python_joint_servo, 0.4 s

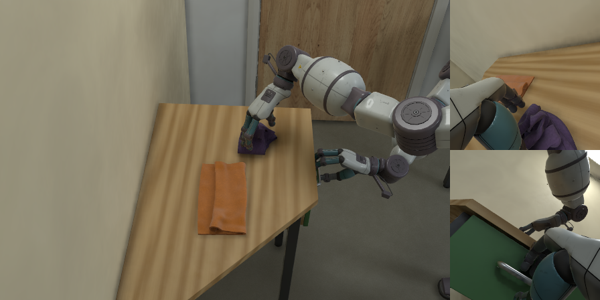R joints 40 34 -61 95 -82 -59 116, 697 -108 690, 88 -1 -47, 47 -1 88, 40, tips 21 28 153, 30 88 155, 6 88 154. L joints 97 -8 -81 46 31 -95 105, 896 -139 831, 2 2 -100, -62 -79 -3, 114, tips 21 9 153, 30 -125 154, 6 -125 154. Torso joints 448. Base. Camera 946 1125 2010, 3 -71 -71, -100 -5 0
right.servo_j([0.706, 0.585, -1.068, 1.649, -1.428, -1.036, 2.017])
right.gripper.move(0.040)
right.move_thumb(0.021, 0.028, 0.153)
right.move_index(0.030, 0.088, 0.155)
right.move_middle(0.006, 0.088, 0.154)
left.servo_j([1.697, -0.137, -1.414, 0.805, 0.543, -1.663, 1.840])
left.gripper.move(0.114)
left.move_thumb(0.021, 0.009, 0.153)
left.move_index(0.030, -0.125, 0.154)
left.move_middle(0.006, -0.125, 0.154)
torso.move(0.448)
base.move(0.000, 0.000, 0.000)

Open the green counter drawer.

right.servo_j([0.709, 0.585, -1.064, 1.652, -1.422, -1.035, 2.011])
right.gripper.move(0.044)
right.move_index(0.031, 0.096, 0.156)
right.move_middle(0.006, 0.089, 0.154)
left.servo_j([1.720, -0.192, -1.492, 0.686, 0.631, -1.646, 1.920])
torso.move(0.447)
